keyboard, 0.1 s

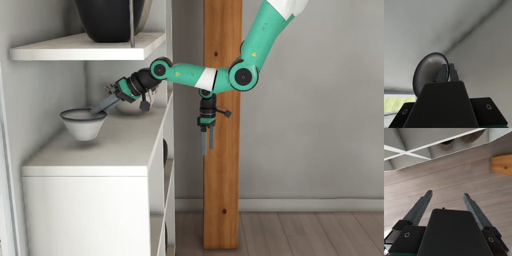R 62 555 1816, 0 100 0, 35 0 94, 80. L -292 304 1388, -83 55 9, 38 45 81, 7. Base. Camera 1312, 0 25 97, 100 0 0

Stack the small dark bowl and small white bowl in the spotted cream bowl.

L> d7 r4 w22 e2 x7
